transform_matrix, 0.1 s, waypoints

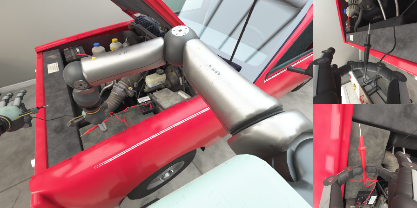R 541 67 1126, 20 11 -97, 91 34 23, 3, tips 0 -13 128, 23 80 144, 0 8 130, -23 86 142. L 686 325 1202, 85 -3 -52, -52 1 -85, 3, tips 0 12 128, 23 -78 145, 0 -8 130, -23 -78 145. Base. Head -25 48. Camera 127 -31 1643, 60 -28 -74, -42 -91 0
right matrix: -0.357 0.912 0.204 0.541 0.934 0.340 0.113 0.067 0.034 0.231 -0.972 1.126; gripper: 0.003; thumb: 0.000 -0.013 0.128; index: 0.023 0.080 0.144; middle: 0.000 0.008 0.130; ring: -0.023 0.086 0.142
left matrix: -0.029 -0.519 0.854 0.686 -1.000 0.010 -0.028 0.325 0.006 -0.855 -0.519 1.202; gripper: 0.003; thumb: 0.000 0.012 0.128; index: 0.023 -0.078 0.145; middle: 0.000 -0.008 0.130; ring: -0.023 -0.078 0.145
base: 0.000 0.000 0.000
head: -0.437 0.836

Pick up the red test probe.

right matrix: -0.606 0.739 0.295 0.485 0.795 0.550 0.258 0.080 0.029 0.391 -0.920 1.184; gripper: 0.000; thumb: 0.000 -0.004 0.123; index: 0.023 0.079 0.144; middle: 0.000 -0.005 0.122; ring: -0.023 0.090 0.140
left matrix: -0.033 -0.521 0.853 0.686 -0.999 0.012 -0.032 0.325 0.006 -0.854 -0.521 1.202; gripper: 0.000; thumb: 0.000 0.005 0.123; middle: 0.000 0.004 0.122
head: -0.446 0.838
